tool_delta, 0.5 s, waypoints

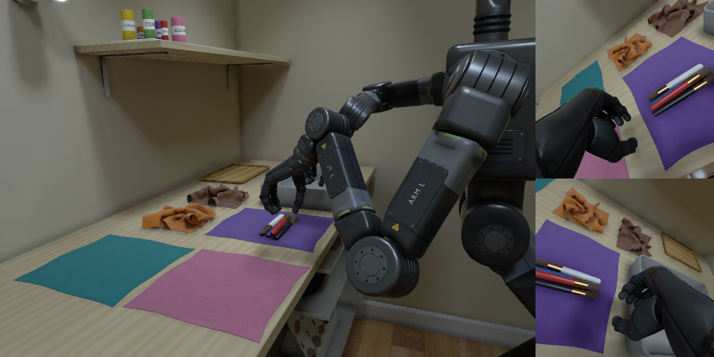R 129 277 1094, -5 100 -7, -80 0 60, 28, tips 15 25 124, 21 68 125, 4 68 125, -12 69 121, -28 71 109. L 37 283 874, 3 100 8, 92 0 -40, 28, tips 15 -25 124, 21 -68 126, 4 -68 125, -12 -69 122, -28 -71 109. Base. Camera 1191, 0 24 97, 100 2 0

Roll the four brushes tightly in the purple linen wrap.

R504476531502502482500t500500500i500500500m500500500r500500500l500500500 L528520532500500500500t500500499i500500500m500500500r500500500l500500500
